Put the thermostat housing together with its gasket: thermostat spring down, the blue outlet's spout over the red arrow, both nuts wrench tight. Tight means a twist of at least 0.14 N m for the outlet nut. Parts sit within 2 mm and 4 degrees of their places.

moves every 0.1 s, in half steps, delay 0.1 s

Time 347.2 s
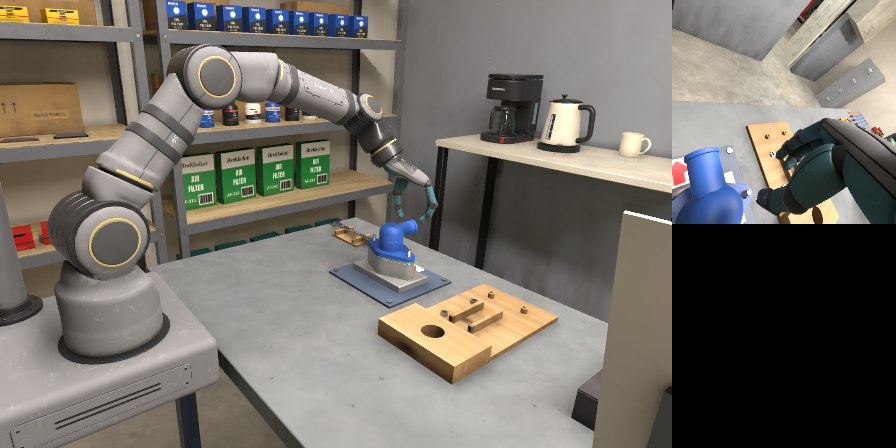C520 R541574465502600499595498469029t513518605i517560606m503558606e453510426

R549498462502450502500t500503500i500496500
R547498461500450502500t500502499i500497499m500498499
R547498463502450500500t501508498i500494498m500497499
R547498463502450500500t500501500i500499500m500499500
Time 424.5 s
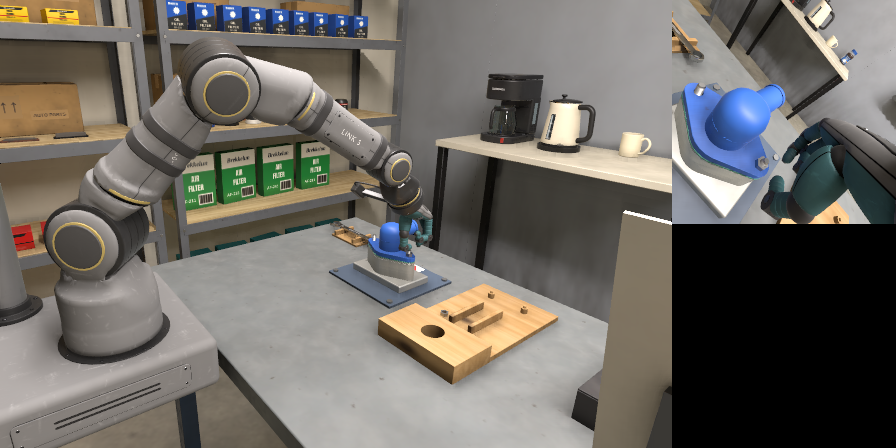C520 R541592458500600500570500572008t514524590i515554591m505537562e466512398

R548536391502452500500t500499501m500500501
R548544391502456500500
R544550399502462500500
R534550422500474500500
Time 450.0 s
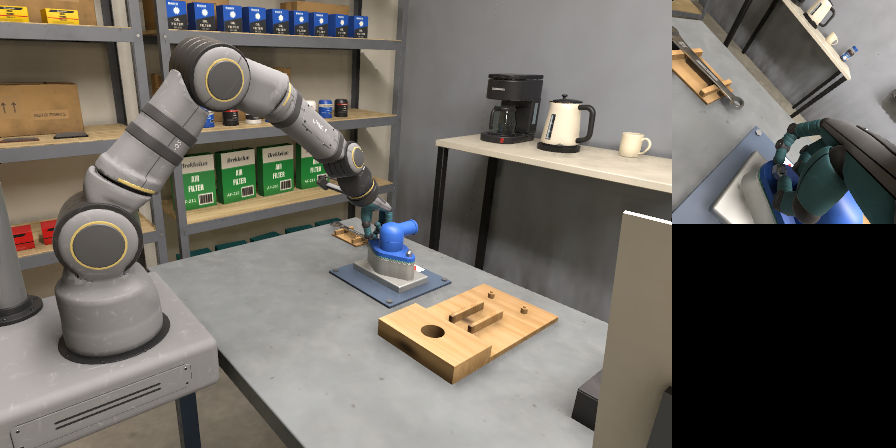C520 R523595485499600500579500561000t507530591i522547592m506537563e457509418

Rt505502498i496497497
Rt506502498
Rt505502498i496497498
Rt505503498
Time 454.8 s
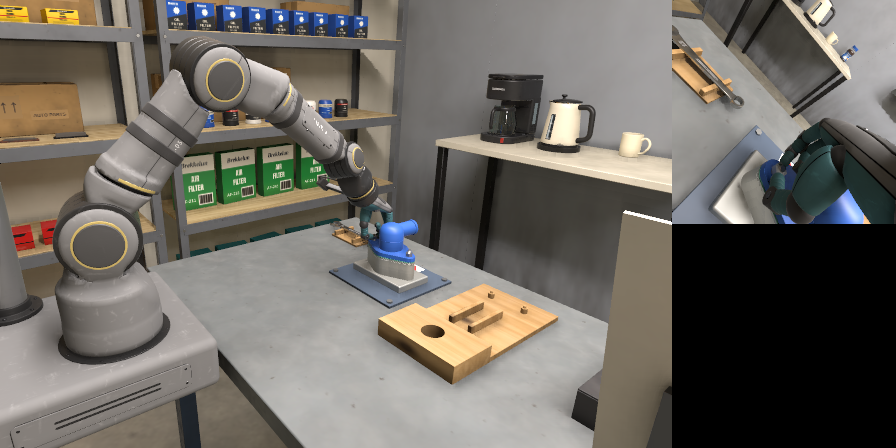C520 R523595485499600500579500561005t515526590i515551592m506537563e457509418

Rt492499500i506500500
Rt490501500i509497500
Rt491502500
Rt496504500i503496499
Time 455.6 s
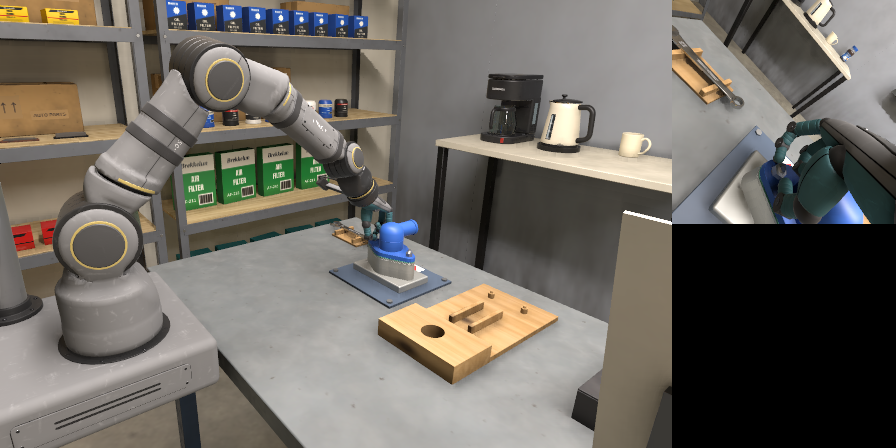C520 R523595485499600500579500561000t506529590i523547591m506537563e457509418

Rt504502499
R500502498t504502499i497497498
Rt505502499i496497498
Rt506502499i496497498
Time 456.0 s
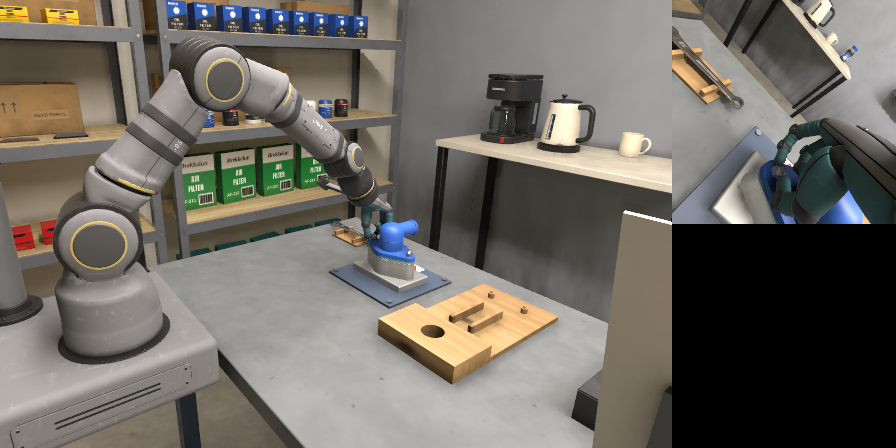C520 R523595485499600500580500561001t509529590i520548592m506537563e457509418

Rt506502499i496497498
Rt506502499
R500500500
Rt503498500i499500500
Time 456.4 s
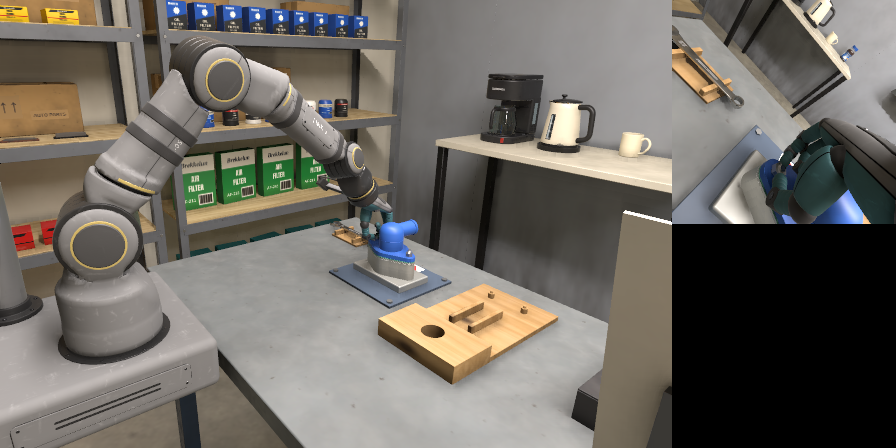C520 R523595485499600500579500561003t514527590i515549592m506537563e457509418

Rt502497500i500503500
Rt501496500i499505500
Rt499498500i501504500
Rt494499500i505501500
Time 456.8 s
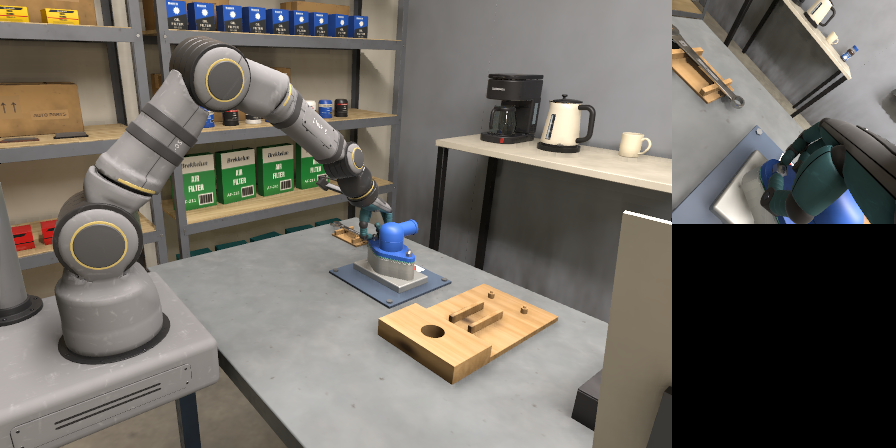C520 R523595485499600500579501561008t516524590i515553592m506537563e457509418

Rt490501500i508498500
Rt490502500i509496500
Rt494503500i505496500
Rt499504500i500495499
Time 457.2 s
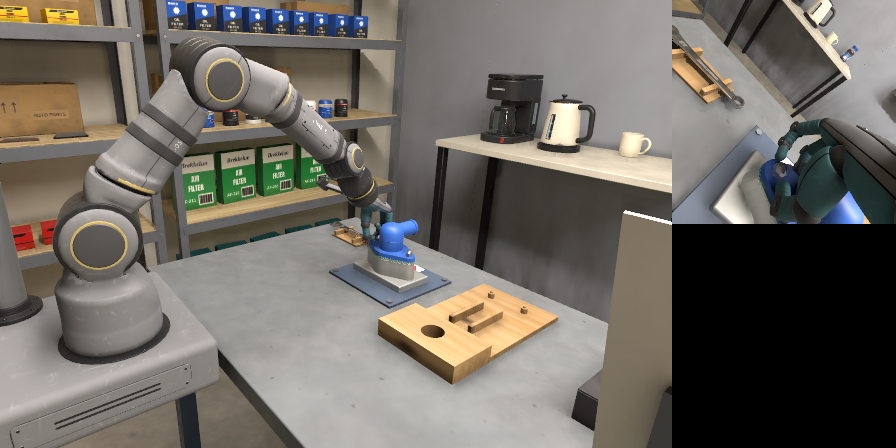C520 R523595485499600500579500561005t505526590i525550592m506537563e457509418

Rt503506499i496494498
Rt504506499i496494498
Rt504504499
Rt504502499
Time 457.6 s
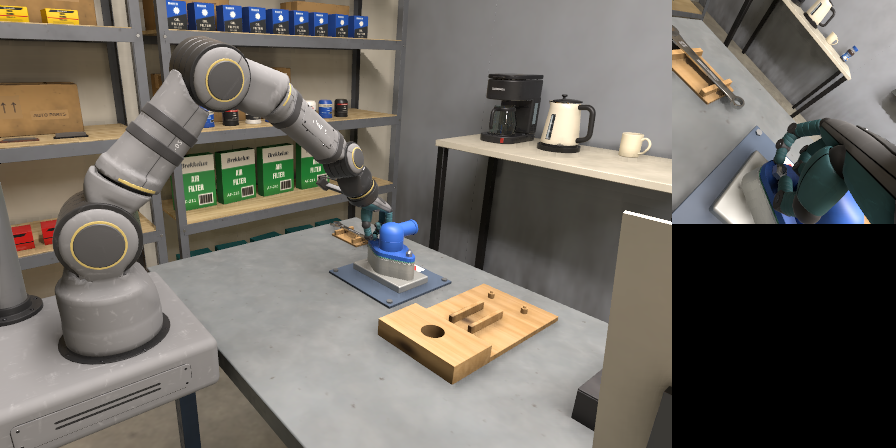C520 R523595485499600500579500561000t507530590i522547592m506537563e457509418

Ri497497498
Rt505501499i496497498
Rt506502499i496497498
Ri496497498
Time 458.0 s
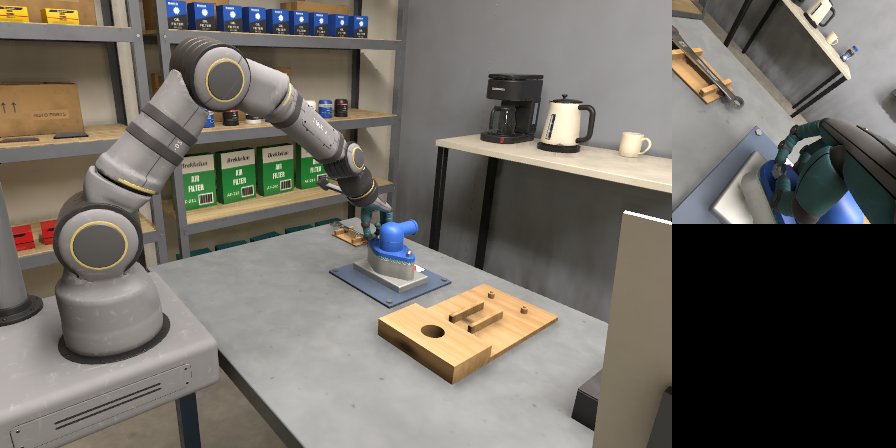C520 R523595485499600500579500561001t509528591i520548592m506537563e457509418

Rt505503498i497496498
Rt504503498i498496498
hold
Rt502498500i499502499
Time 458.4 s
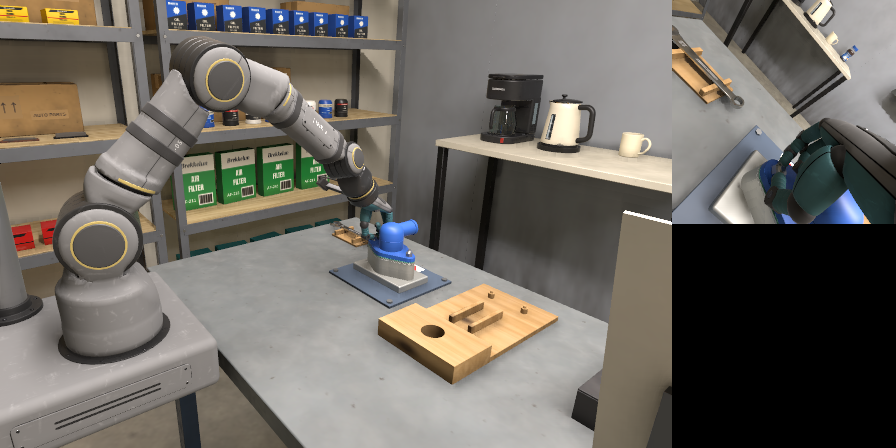C520 R523595485499600500579500561003t514527590i516549592m506537563e457509418

Rt501496500i499505499
R500500500
Rt496498500i503502500
Rt492500500i507499500
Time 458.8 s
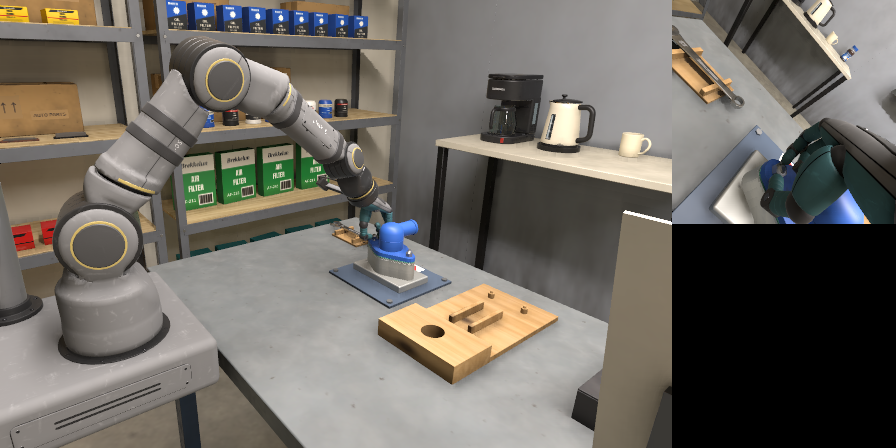C520 R523595485499600500579500561008t515524590i515553591m506537563e457509418

Rt490502500i510497500
Rt492502500i506496500
Rt497504500i502495500
Rt502505499i498494499
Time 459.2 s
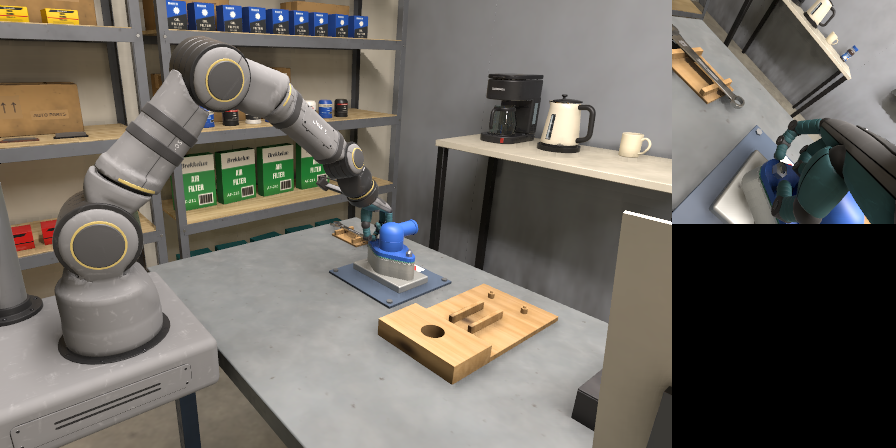C520 R523595485499600500579500561004t505526590i524549592m506537563e457509418

Rt504507499i496493498
Rt505504500
Ri497496499
Rt504502499i497497498
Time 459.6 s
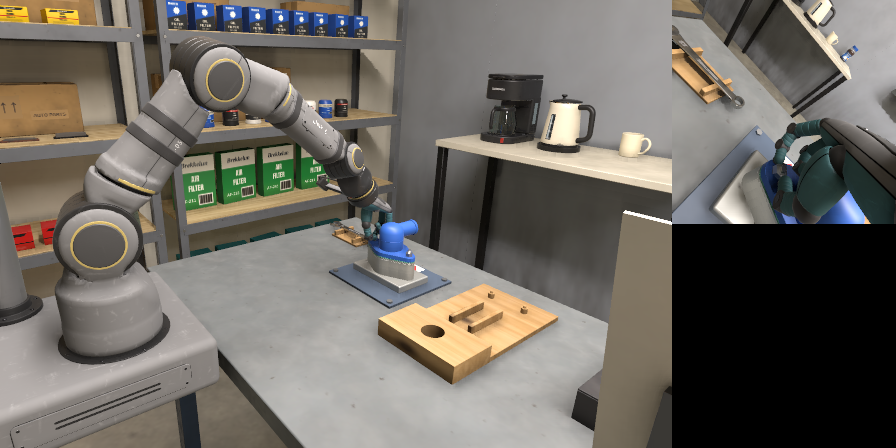C520 R523595485499600500579500561000t507529591i522547592m506537563e457509418

Rt504502499i496497498
Rt505502499i496497498
Rt505502499i496497498
Rt506502498i497497498
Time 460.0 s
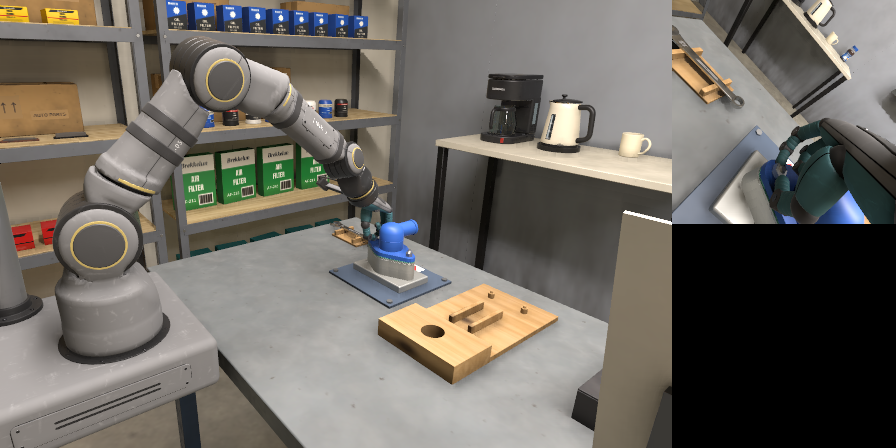C520 R523595485499600500579500561002t511528591i518548592m506537563e457509418

Rt505503498
Rt504503498
Rt502498500i499501499
Rt502497500i499504500
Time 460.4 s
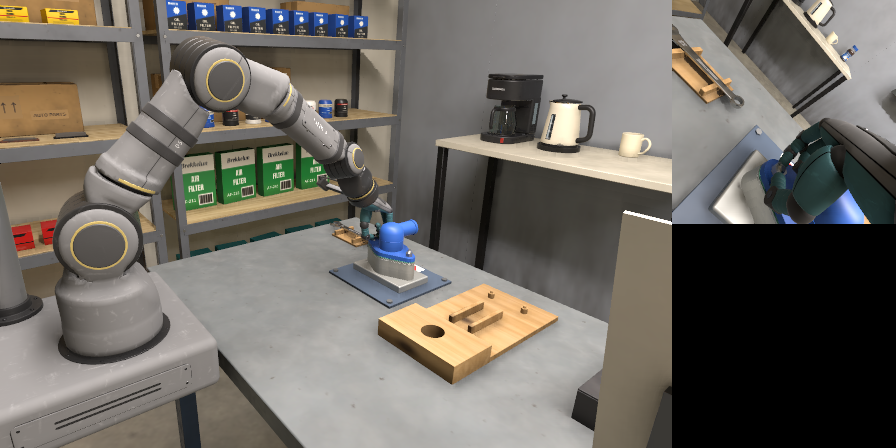C520 R523595485499600500579500561003t515527590i516549592m506537563e457509418

Rt501497500i499505500
Rt498498500i501503500
Rt494499500i506501500
Rt490501500i509498499
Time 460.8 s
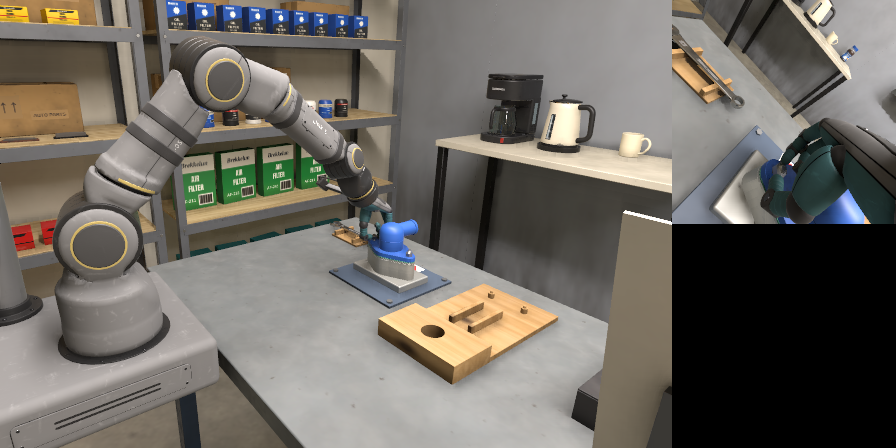C520 R523595485499600500579500561008t514524590i516553592m506537563e457509418

Rt490502500i508497500
Rt495503500i504496500
Rt500505499i499494499
Rt504506499i496493498
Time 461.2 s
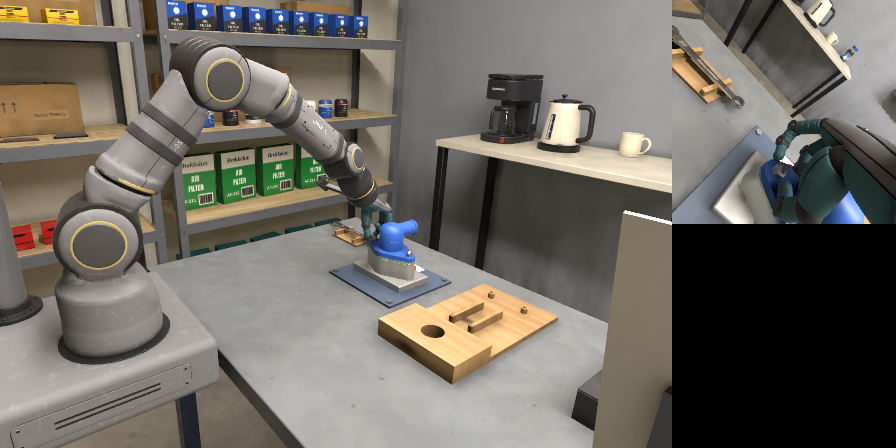C520 R523595485499600500579500561004t505526590i524550592m506537563e457509418

Rt505505499i496494498
hold
hold
Rt504502499i497497498
Rt505502499i496497498
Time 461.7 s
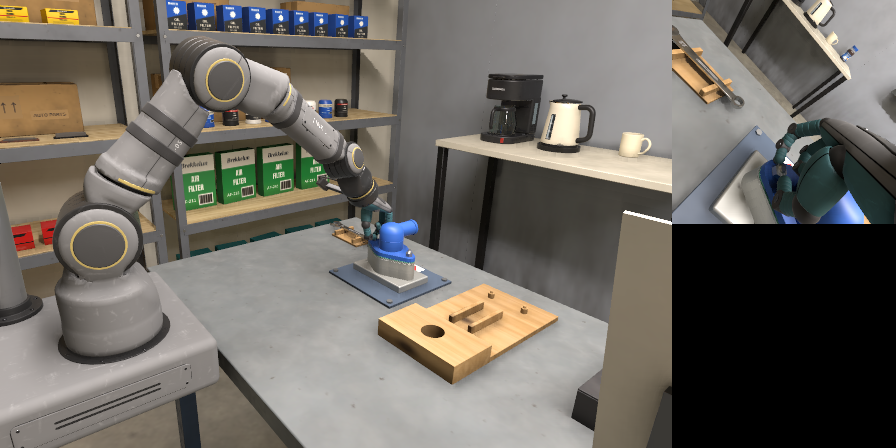C520 R523595485499600500579500561000t508529590i522547592m506537563e457509418

Rt506502499i496497498
Rt506502499i496497498
Rt506502499
hold
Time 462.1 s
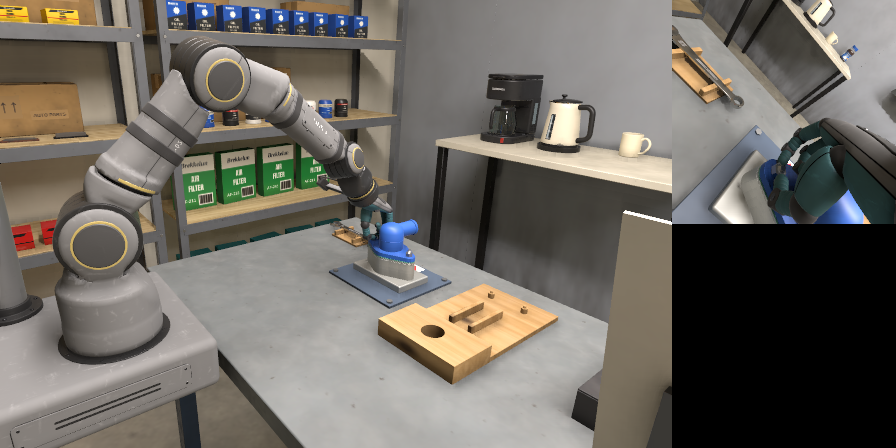C520 R523595485499600500579500561002t512527590i517549592m506537563e457509418

Rt503499500i499500500
Rt502498500i499503500
Rt502497500i499505500
Rt500497500i500504499
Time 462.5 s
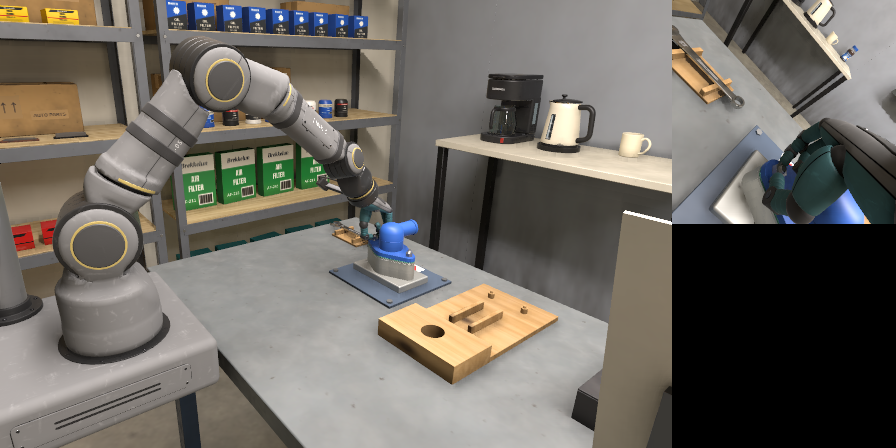C520 R523595485499600500579501561006t516525590i515551592m506537563e457509418

Rt495498500i504502499
Rt491500500i508499500
Rt489502500i508496500
Rt493503500
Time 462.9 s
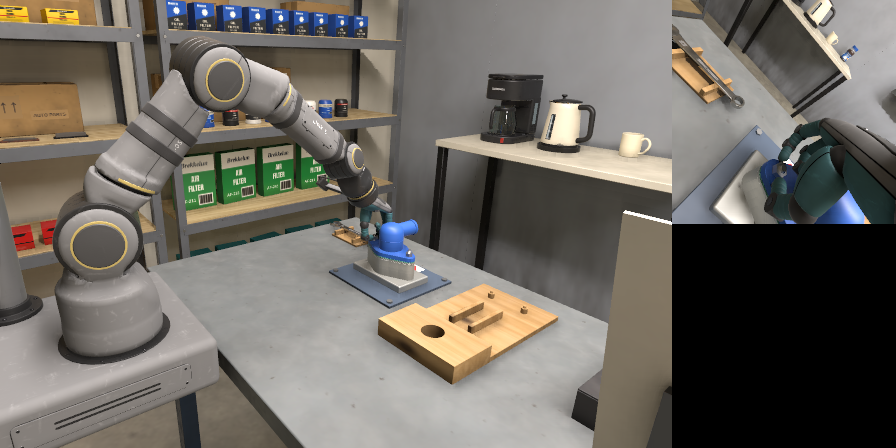C520 R523595485499600500579500561007t508525590i522552592m506537563e457509418

Rt498504499i501495499
Rt503506499i498494499
Rt504506499i496493499
Rt504504500i497495499
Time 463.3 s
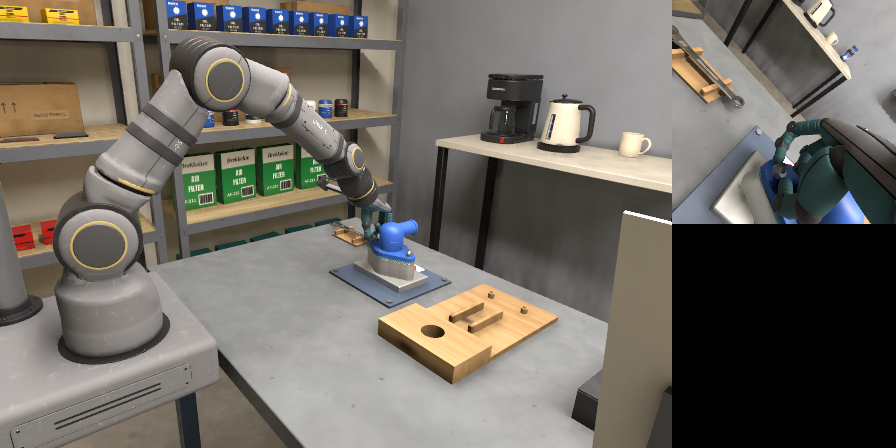C520 R523595485499600500579500561000t506529590i523547591m506537563e457509418

Ri497497498
Rt505502499i497497498
Ri496497498
Rt506502499i496497498
